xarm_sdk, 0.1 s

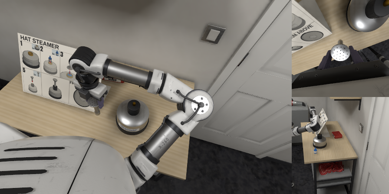R 484 235 986, 0 0 -100, 0 -100 0, 54. Base. Camera 223 -55 1548, 57 17 -81, 44 -89 12
arm.set_servo_cartesian([484.0, 235.0, 986.0, 179.7, -0.1, 0.0])
arm.set_gripper_position(418)
base.move(0.0, 0.0, 0.0)

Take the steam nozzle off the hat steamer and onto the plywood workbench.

arm.set_servo_cartesian([484.4, 235.4, 930.6, 180.0, -0.1, 0.0])
arm.set_gripper_position(309)
base.move(-0.1, -0.3, 0.0)
